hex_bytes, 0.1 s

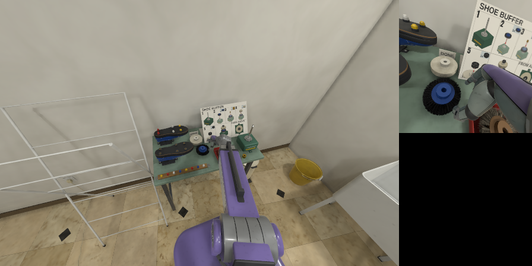R 80 794 669, -34 94 1, 6 1 100, 35, tips 15 10 122, 15 85 123, 7 36 85, -8 31 77, -18 31 69. Base. Camera 881, 0 70 71, 100 0 0

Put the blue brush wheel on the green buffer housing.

88881E83C7F58118309EF80080080080080080080A80780D8008008007FA80880F800800800
